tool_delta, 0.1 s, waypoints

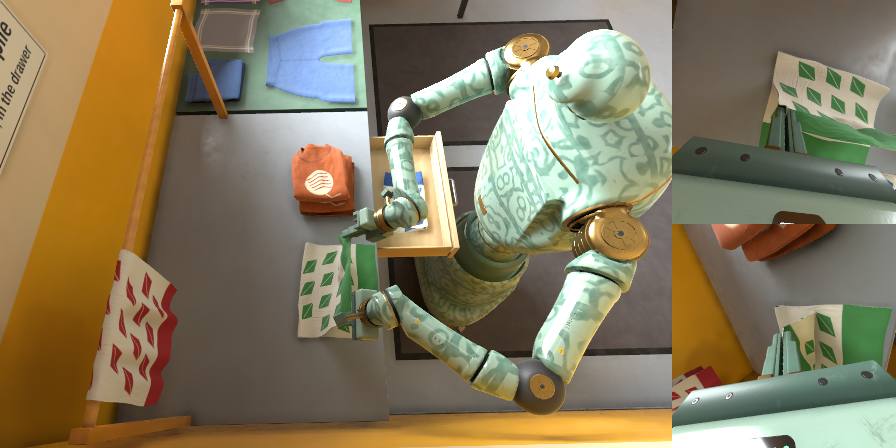R 24 985 414, -71 70 -1, 70 71 1, 2. L 16 981 177, -44 90 3, 0 -4 100, 2. Base. Camera 1896, -1 91 41, 100 1 0

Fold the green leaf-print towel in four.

R500528500502500500498 L473499509500499500501 B500500500
